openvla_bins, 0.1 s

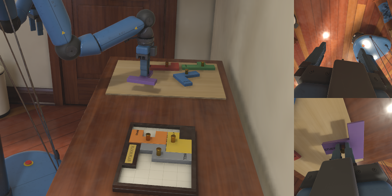R -8 -108 1582, -1 90 44, -29 42 -86, 15. L -598 -365 2059, -1 90 44, 58 36 -73, 94. Base. Camera 1424, 2 -90 -44

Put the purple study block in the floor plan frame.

128 137 110 128 127 127 0 128 128 128 128 128 128 255 128 128 128
